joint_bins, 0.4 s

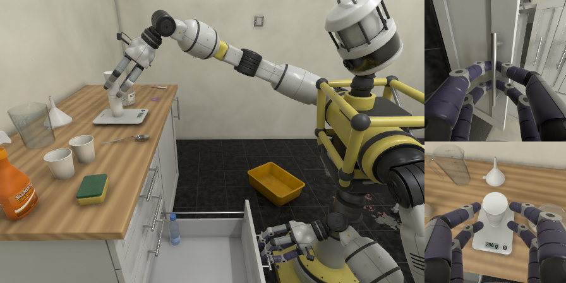R joints 114 5 -77 40 -103 74 -70, 1097 -69 874, 65 18 -74, 28 -96 1, 73, tips 30 -49 235, 29 50 235, -29 48 235, -29 -47 235. L joints -17 29 -58 138 -62 -78 -112, 404 198 219, 88 11 -47, 46 6 88, 0, tips 30 6 232, 29 -12 237, -29 -9 235, -29 9 233. Torso joints 317. Camera 561 958 1188, 9 -87 -48, -99 -11 0

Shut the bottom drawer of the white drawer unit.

134 136 129 143 130 136 135 92 128 128 128 128 128 128 128 128 128 128 128 128 128 128 128 128 128 128 128 0 128 128 128 128 128 128 128 128 128 128 128 128 128
